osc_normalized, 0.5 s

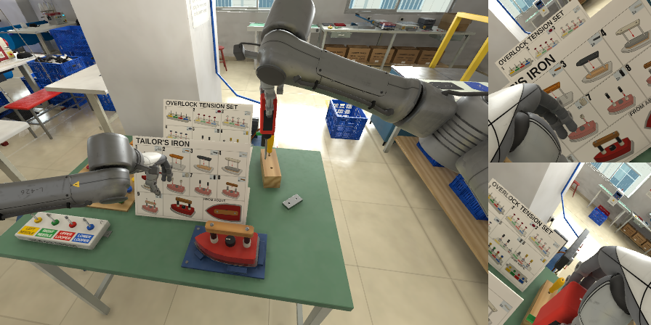R 686 25 425, 1 -1 -100, 99 12 1, 35, tips 14 24 134, 26 76 135, 7 76 135, -11 46 60. L 568 330 201, 0 0 -100, -100 0 0, 43, tips 14 -21 134, 25 -80 135, 6 -80 135, -11 -43 71. Base. Head 8 40. Camera 141 14 687, 75 10 -65, 14 -99 0

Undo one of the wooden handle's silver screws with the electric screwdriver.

[-0.555, 0.319, 0.156, 0.005, -0.002, -0.054, 0.60, 0.000, 0.000, 0.000, 0.000, 0.000, 0.000, 0.000, 0.000, 0.000, 0.000, 0.000, 0.000, -0.005, 0.003, 0.000, 0.000, 0.000, 0.000, 0.17, 0.000, 0.000, 0.000, 0.000, 0.000, 0.000, 0.000, 0.000, 0.000, 0.000, 0.000, 0.000, 0.000, 0.000, 0.000, 0.000, 0.000]
